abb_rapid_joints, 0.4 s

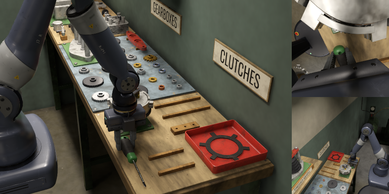R joints 4 37 116 0 27 -91, 380 -21 16, -1 0 -100, 100 -5 -1, 33. Torso joints 478. Base. Camera 83 -880 715, 33 79 -51, 92 -39 0
MoveAbsJ [3.8,37.4,115.8,0.0,27.5,-91.1], vmax, fine, tool0;
g_MoveTo 32.7;
Set_torso [478.0];
Set_base [0.0,0.0,0.0];

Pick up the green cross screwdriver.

MoveAbsJ [3.7,35.8,115.8,0.0,29.0,-91.0], vmax, fine, tool0;
g_MoveTo 26.7;
